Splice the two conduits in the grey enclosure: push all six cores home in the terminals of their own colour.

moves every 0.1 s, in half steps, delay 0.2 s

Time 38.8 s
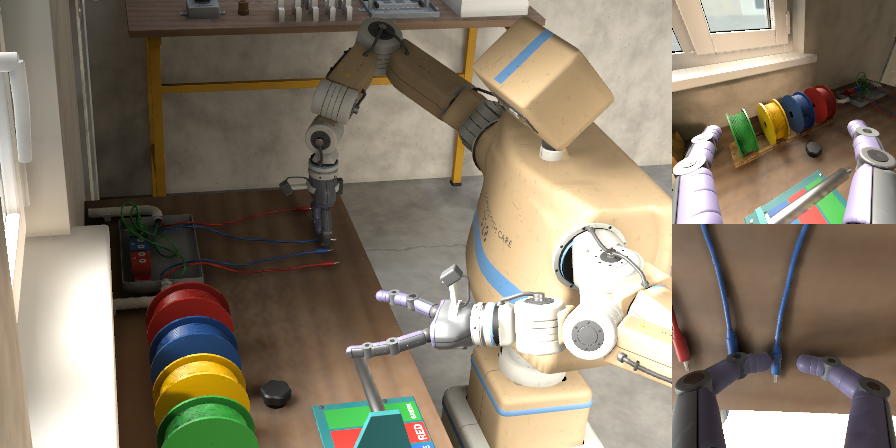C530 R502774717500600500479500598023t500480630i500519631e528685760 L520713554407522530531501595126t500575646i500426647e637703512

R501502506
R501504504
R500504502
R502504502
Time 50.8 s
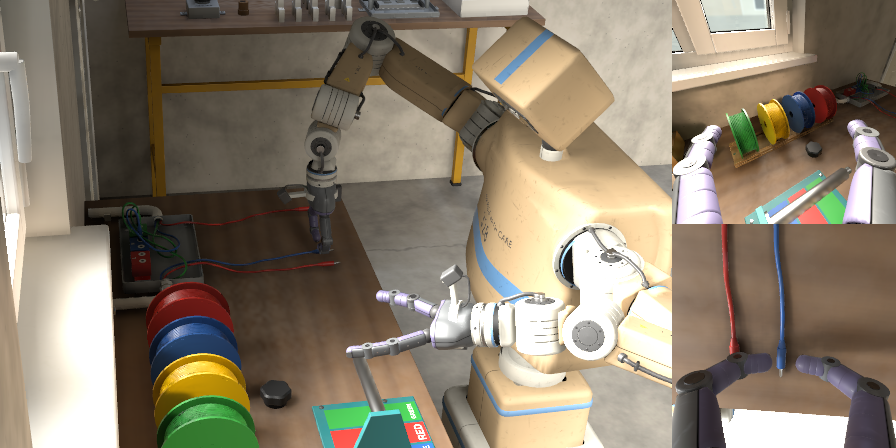C530 R502772704500600500474500596019t500482629i500517629e523681749 L520713554407522530531501595126t500575646i500426647e636703512

R502508502t500504498i500493497
Rt500498501i500503502
Rt500499501
hold
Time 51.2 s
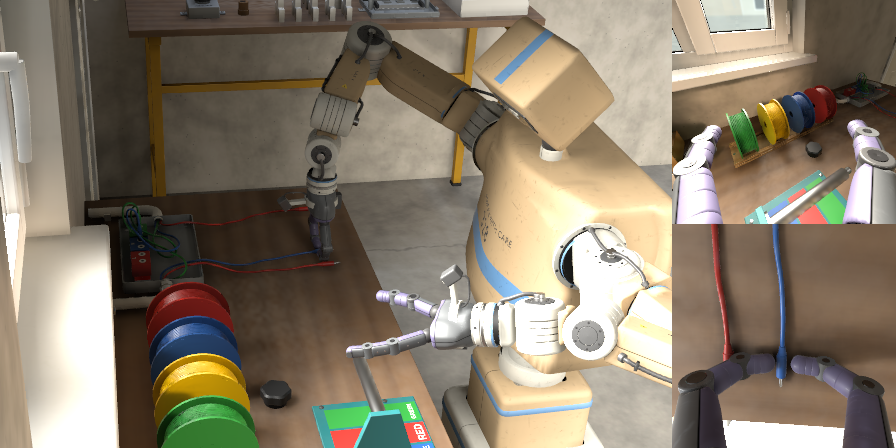C530 R502775704500600500474500597011t500485628i500512628e522683749 L520713554407522530531501595126t500575646i500426647e637703512

hold
Rt500505501i500496501
hold
Rt500505500i500495500
Rt500504500i500495500
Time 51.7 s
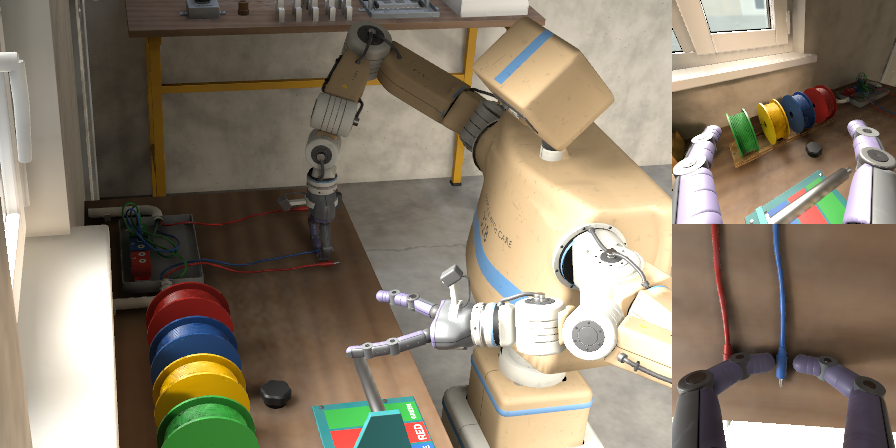C530 R502775704500600500474500597015t500484630i500516630e522683749 L520713554407522530531501595126t500575646i500426647e637703512

Rt500503500i500495500
Rt500500499i500497499
Rt500503497i500492495
Rt500506494i500487491
Rt500508494i500487491
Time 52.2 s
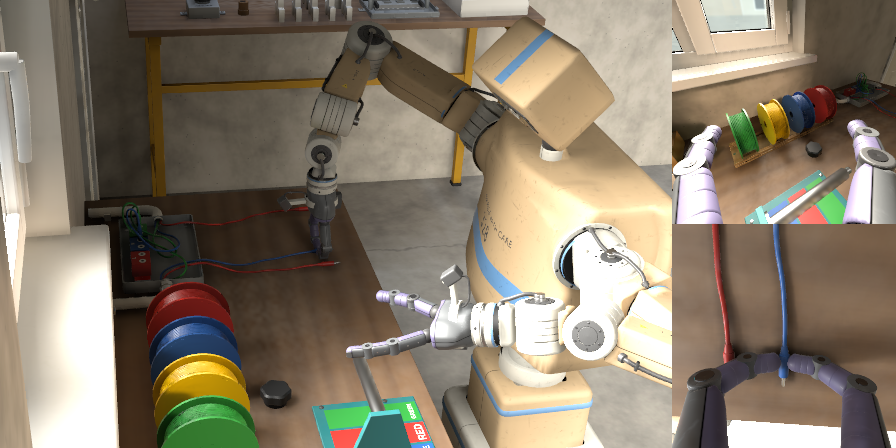C530 R502775704500600500474500597005t500489631i500511631e522683749 L520713554407522530531501595126t500575646i500426647e636703512

Rt500509495i500487492
Ri500487493
hold
hold
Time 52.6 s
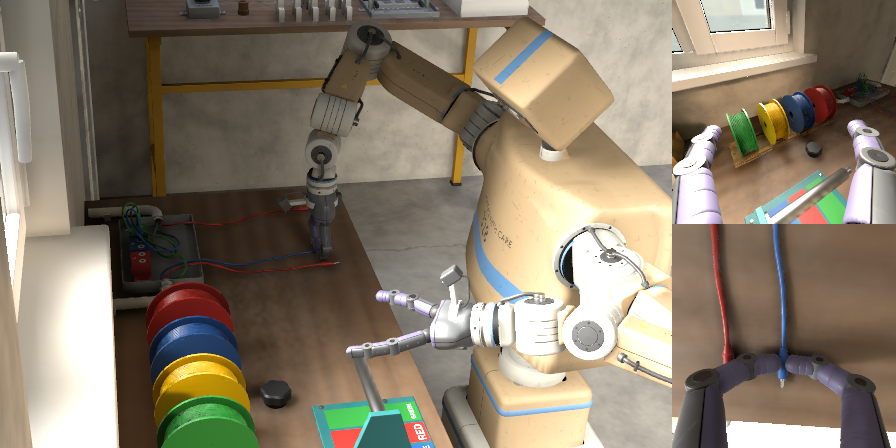C530 R502775704500600500474500597003t500489629i500509629e522683749 L520713554407522530531501595126t500575646i500426647e637703512

R496480501498506511500t500512493i500481487
R490462500495514521500t500514490i500477483
R473446498493520530500t500515490i500476483
R450438494492522538500
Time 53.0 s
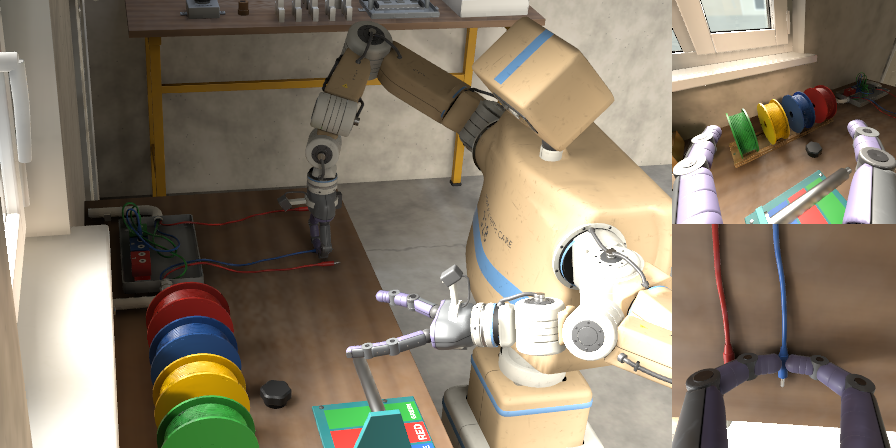C530 R501774704497600499475500597003t500490629i500509630e523683750 L520713554407522530531501595126t500575646i500426647e637703512

R427438489494522541500e511470492
R411442486497520543500i500476482
R400450483499518543500
R394456482499518545500
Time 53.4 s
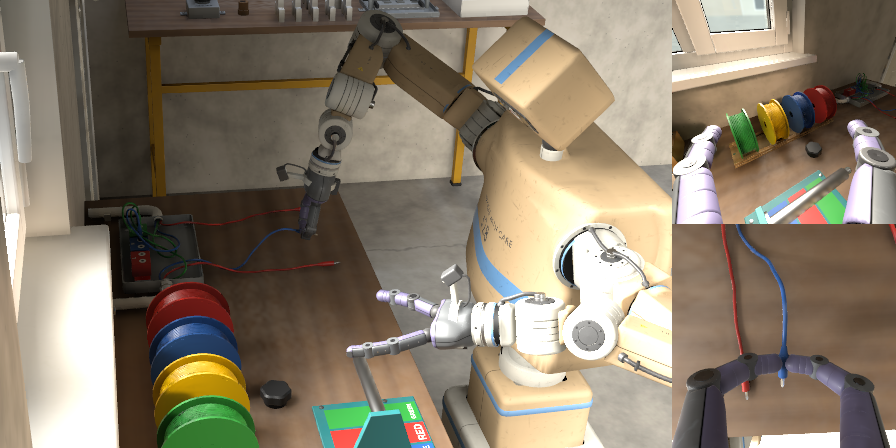C530 R488761702469595497492500600002t500490629i500509630e527676751 L520713554407522530531501595126t500575646i500426647e636703512

R392464483499516545500
R386470482501514546500e473504448
R383476480504512548500e470512440
R383480480504512550500e467522434
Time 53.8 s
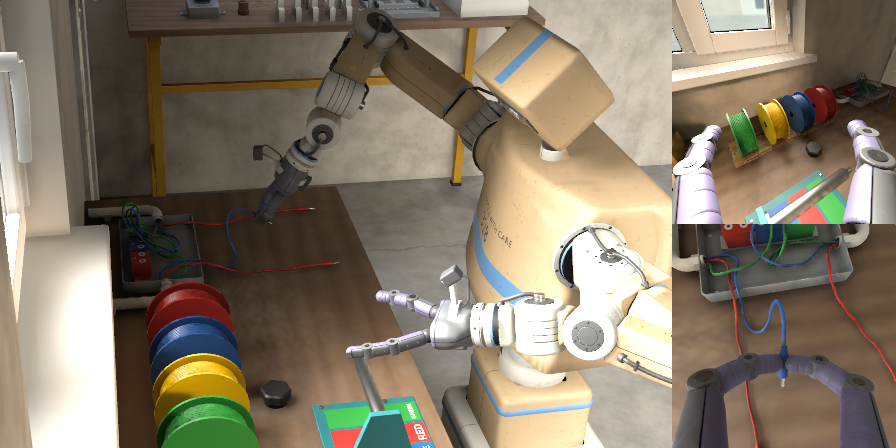C530 R468753699445583502503500600002t500490629i500509630e524676745 L520713554407522530531501595126t500575646i500426647e636703512

R388488481504512550500
R394492480506510550500e464554439
R402498483508508549500e465568445
R406506484508506549500e468578448
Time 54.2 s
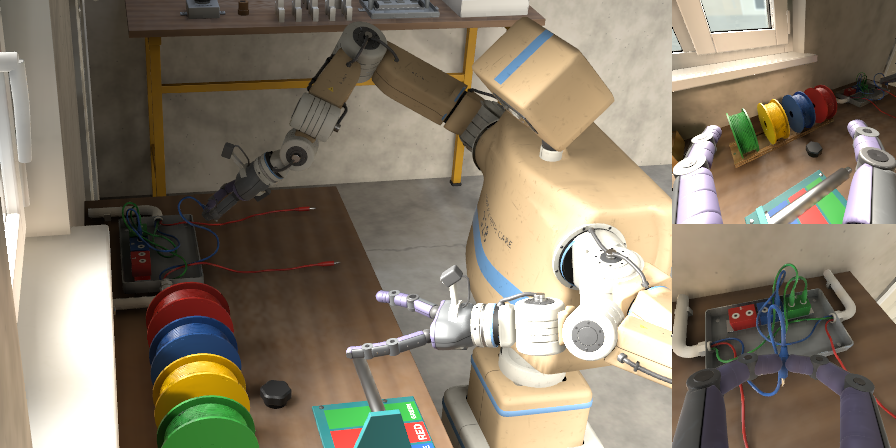C530 R443748695421561510512500599002t500490629i500509630e517679732 L520713554407522530531501595126t500575646i500426647e637703512

R417512487508506549500e472584450
R427518489508506549500e479586447
R446518490509504545500e488580451
R463518494508504537500
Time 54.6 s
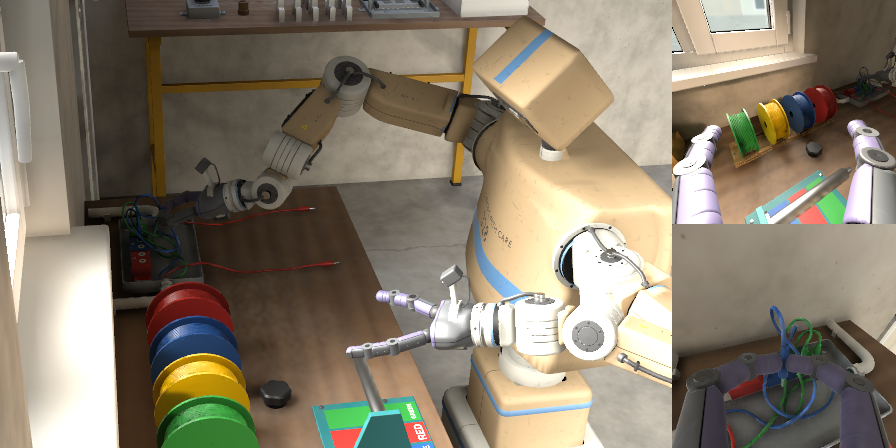C530 R421748691405527518519500598002t500490629i500509630e510698718 L520713554407522530531501595126t500575646i500426647e637703512

R484512499504502524500
R496504501
hold
hold
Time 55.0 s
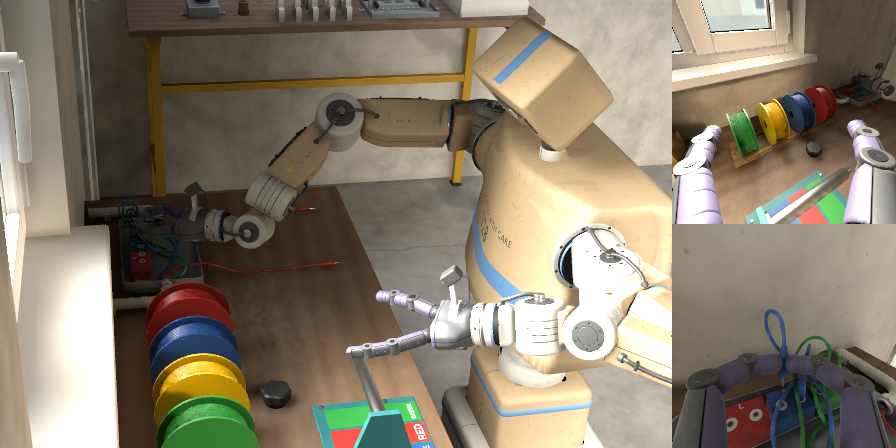C530 R413751690403506522522500598002t500490629i500509630e509707712 L520713554407522530531501595126t500575646i500426647e637703512

R503522504
R503542504
R503540504
R502524502
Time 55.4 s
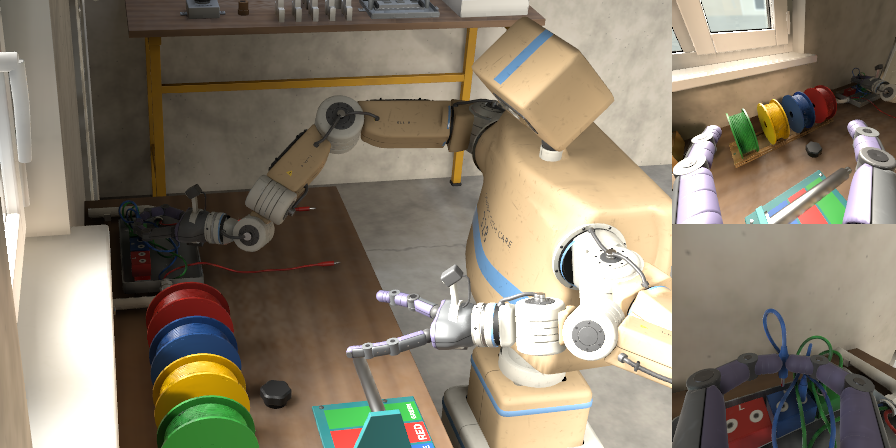C530 R413754690402505521521501598002t500490629i500509630e509710711 L520713554407522530531501595126t500575646i500426647e637703512

R503514504
R503508504
R503506504
hold
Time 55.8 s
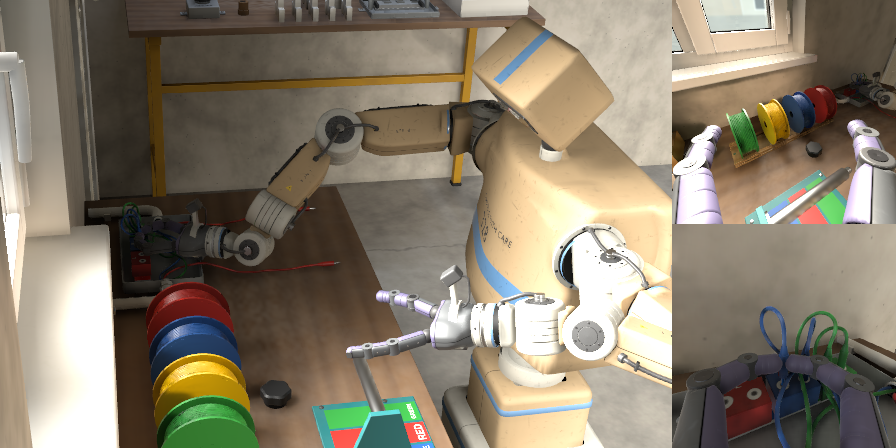C530 R413759690402505521521501598002t500490629i500509630e510713709 L520713554407522530531501595126t500575646i500426647e637703512

hold
R502510502t500518487i500472477
R504516501t500520485i500470474
R507524503
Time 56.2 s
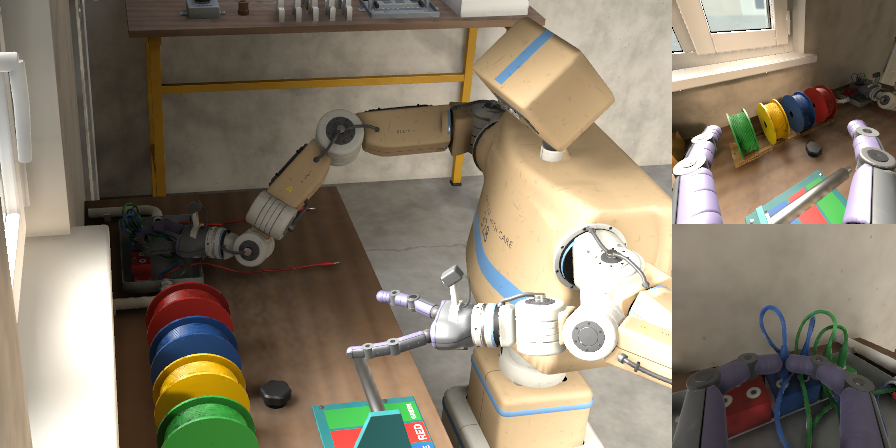C530 R413759690402505521521501598002t500490629i500509630e510713709 L520713554407522530531501595126t500575646i500426647e636703512

R505526503
R505532503
R507536503
R505530503
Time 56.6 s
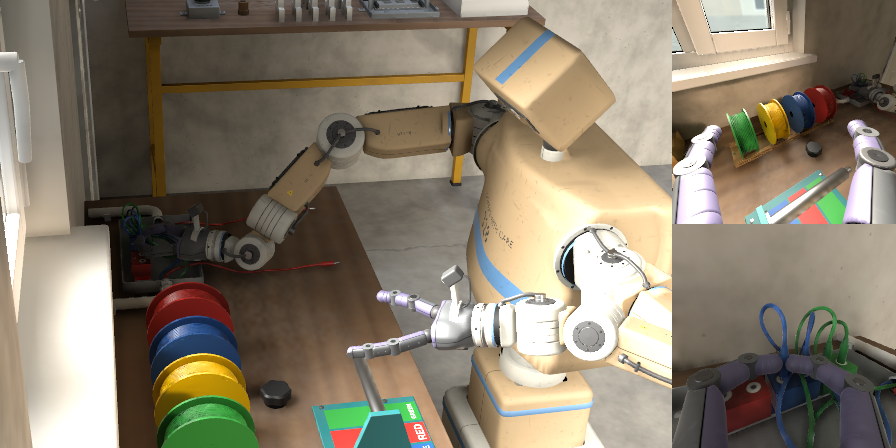C530 R414761690402504521522501598002t500490629i500509630e510715709 L520713553407522530531501595126t500575646i500426647e636703511

R505528503501498496500
hold
hold
R503514504
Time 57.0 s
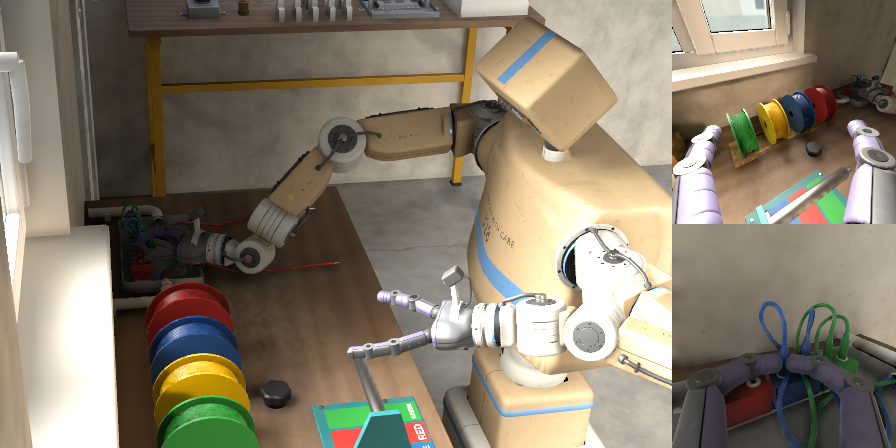C530 R414762690402503521521501598002t500490629i500509630e510716708 L520713553407522530531501595126t500575646i500426647e636704511

R503502504
R501496504
R501492504
hold
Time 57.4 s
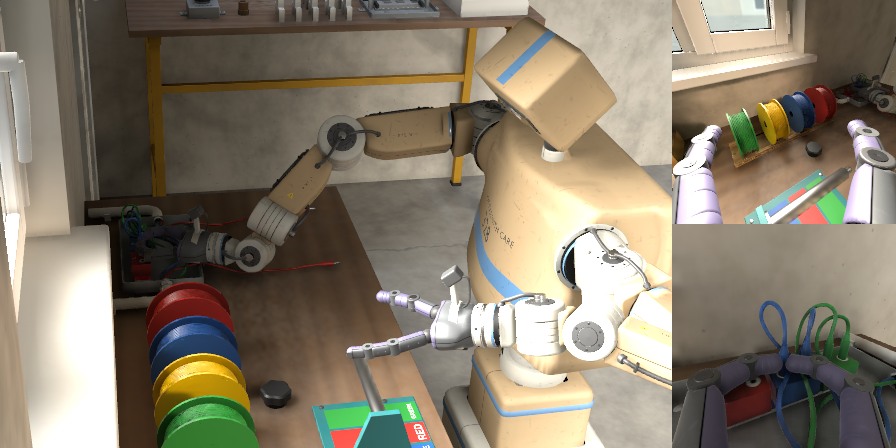C530 R414762690402505521521501598002t500490629i500509630e510715709 L519713554407522530531501595126t500575646i500426647e636704511

hold
hold
R501496504t500514490i500477482
Rt500501498i500495495
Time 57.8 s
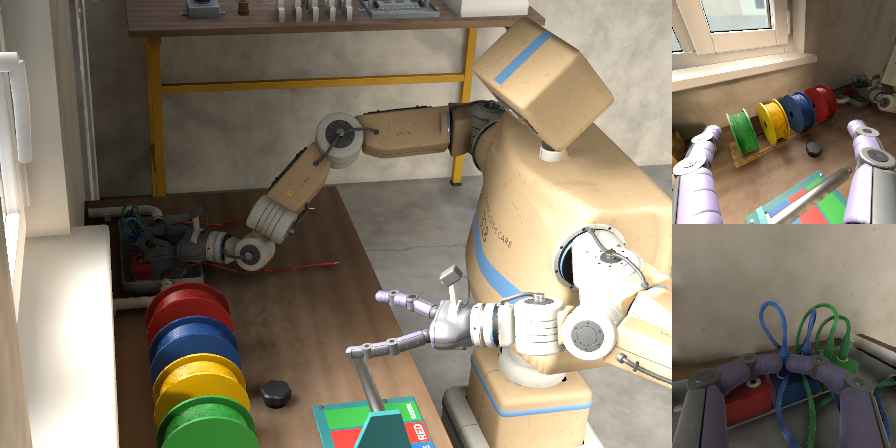C530 R414762690402505521521500598002t500490629i500509630e510714709 L520713554407522530531501595126t500575646i500426647e636704512

Rt500491502i500508500
R503498504t500489502i500511500
R506498501t500489502i500512501
R510496500499500494500t500496500i500511502e498494512
